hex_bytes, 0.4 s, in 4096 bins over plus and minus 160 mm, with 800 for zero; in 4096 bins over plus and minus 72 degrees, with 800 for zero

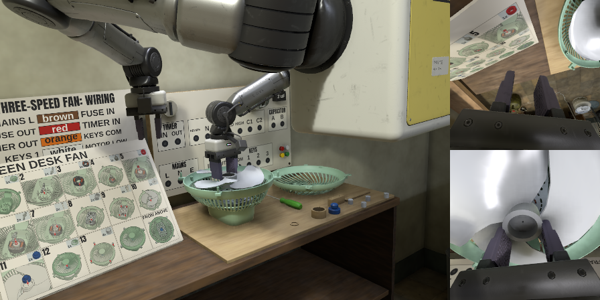R -19 286 1067, 0 100 0, -75 0 -67, 47. L -198 138 935, 0 100 1, 100 0 8, 32. Base. Camera 431, -1 20 98, 100 6 0

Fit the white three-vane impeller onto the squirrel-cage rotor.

7FB7FF85A8008008008EE800800800800800800A79800800800
